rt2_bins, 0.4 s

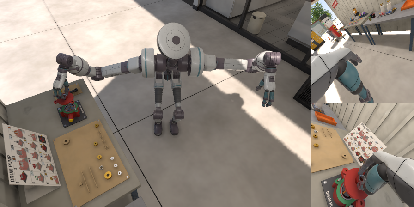R 402 -794 197, 7 -6 -100, 91 -41 9, 21, tips 22 38 153, 35 79 154, 8 80 155. L 508 568 259, 0 0 -100, -100 0 0, 119, tips 21 14 152, 30 -130 154, 6 -130 154. Base. Camera 1401 -158 1230, -66 1 -75, 2 100 0

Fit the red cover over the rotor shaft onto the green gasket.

0 128 128 121 128 128 129 242 128 127 129 127 128 128 128 127 127 128 128 128 128 128 128 0 128 128 128 128 128 128 128 128 128 128 128 128
